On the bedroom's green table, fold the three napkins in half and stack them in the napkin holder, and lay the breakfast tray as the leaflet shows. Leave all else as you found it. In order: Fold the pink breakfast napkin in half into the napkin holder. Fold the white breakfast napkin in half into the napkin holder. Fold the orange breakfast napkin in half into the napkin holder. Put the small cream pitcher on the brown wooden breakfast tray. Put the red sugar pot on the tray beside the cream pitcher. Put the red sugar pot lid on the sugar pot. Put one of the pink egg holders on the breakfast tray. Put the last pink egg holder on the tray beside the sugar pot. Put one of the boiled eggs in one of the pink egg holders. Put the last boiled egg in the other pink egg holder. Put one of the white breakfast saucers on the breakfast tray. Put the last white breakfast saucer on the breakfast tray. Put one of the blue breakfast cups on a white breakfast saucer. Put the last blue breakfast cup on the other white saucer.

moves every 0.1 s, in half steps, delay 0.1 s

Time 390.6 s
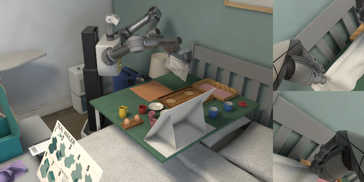C528 R598693731532594511589466532000t518548632i525558635m506559635r489554631e499633658 L570692770513599504406514469000t517456636i525445636m506445637r489448632e541624847

Rt500507498 Lt502481494
Rt500507497 Lt502481494
Rt500507497 Lt502481494
Rt500507497 Lt502481494
Rt500507498 Lt502481494
Rt500507498 Lt502481493
Rt500507497 Lt502481493
Rt500507497 Lt502481494
Rt500507497 Lt502481494
Rt500507497m500497499 Lt502481494
Rt500507497 Lt502481494
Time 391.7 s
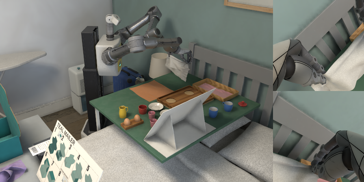C528 R598693731532594511589466532000t518548633i525558635m506559635r489554631e499633658 L570692770513599504406514469000t517456636i525445636m506446637r489448632e541624847

Rt500507498 Lt502481494
Rt500508498 Lt502481494
Rt500508497 Lt502481494
Rt500508497i499494498 Lt502481494
Rt500508497m500496499 Lt502481494
Rt500508497 Lt502481494
Rt500508497 Lt502481494
Rt500508497i498493498r500499500 Lt502481494
Rt500508497 Lt502481494
Rt500509497 Lt502481493
Rt500509497 Lt502481493
Rt500509497m500496498 Lt502481494
Rt501509497r500499500 Lt502481494
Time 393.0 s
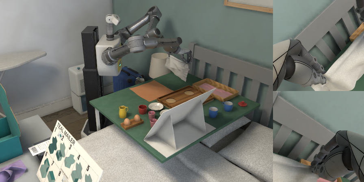C528 R598693731532594511589466532000t518547633i525557636m507559635r489553631e499633658 L570692770513599504406514469000t517457636i525445636m506446637r489448632e541624847

Rt501509496i499493497 Lt502481494
Rt501509496 Lt502481494
Rt501509496 Lt502481494
Rt501510496 Lt502481494
Rt501510497 Lt502481494
Rt501510497 Lt502481494
Rt501510497 Lt502481494
Rt501509496 Lt502481494
Rt500509496 Lt502481494
Rt500509496 Lt502481494
Rt501509496 Lt502481494
Rt501509497 Lt502481493
Rt501509497 Lt502481493
Rt501509497 Lt502481494
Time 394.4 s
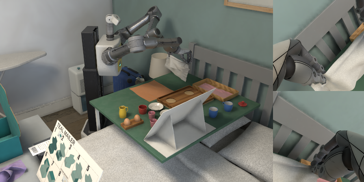C528 R598693731532594511589466532000t518547633i525557635m507559635r489552631e499633658 L570692770513599504406514469000t517456636i525445636m506446637r489448632e541624847

Rt501509496 Lt502481494
Rt501509496 Lt502481494
Rt501509496 Lt502481494
Rt501509497 Lt502481494
Rt501509497 Lt502481494
